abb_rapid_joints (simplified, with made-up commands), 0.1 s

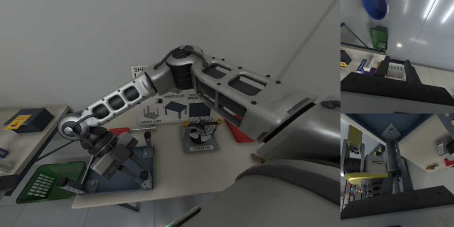R joints 91 -2 -108 89 -54 101 51, 243 -6 139, -55 -44 -71, 62 -79 0, 23. L joints 109 75 -114 139 70 -99 131, 323 341 174, 16 39 -91, -93 37 0, 42. Torso joints 483. Base. Head -26 46. Camera 113 -35 498, 63 -30 -72, -44 -90 0
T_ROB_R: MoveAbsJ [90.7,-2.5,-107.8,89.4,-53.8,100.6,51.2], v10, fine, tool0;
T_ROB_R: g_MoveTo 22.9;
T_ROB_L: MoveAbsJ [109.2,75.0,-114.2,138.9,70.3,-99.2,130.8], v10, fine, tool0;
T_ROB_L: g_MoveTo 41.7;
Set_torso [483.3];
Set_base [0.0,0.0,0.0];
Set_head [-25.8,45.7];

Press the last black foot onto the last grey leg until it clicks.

T_ROB_R: MoveAbsJ [90.9,-2.4,-107.6,89.6,-53.7,100.6,51.4], v20, fine, tool0;
T_ROB_R: g_MoveTo 12.9;
T_ROB_L: MoveAbsJ [109.2,75.0,-114.2,138.9,70.2,-99.2,130.8], v10, fine, tool0;
Set_base [0.0,-0.1,0.0];
Set_head [-25.9,45.6];
